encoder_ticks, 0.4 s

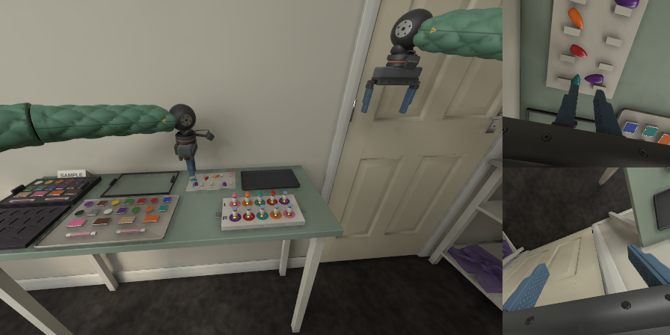R joints 129 50 -113 88 -66 99 -145, 801 -382 297, 0 0 -100, 0 100 0, 110. L joints 111 51 -109 105 -78 84 -30, 766 278 59, -1 -1 -100, -99 -17 1, 22. Torso joints 448. Camera 152 6 433, 87 6 -49, 7 -100 0
3516,2619,764,3054,1292,3169,399,110,3308,2633,808,3242,1160,3003,1712,22,448

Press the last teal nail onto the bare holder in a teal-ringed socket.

3516,2620,764,3055,1292,3169,400,110,3295,2643,803,3224,1141,2997,1695,23,448
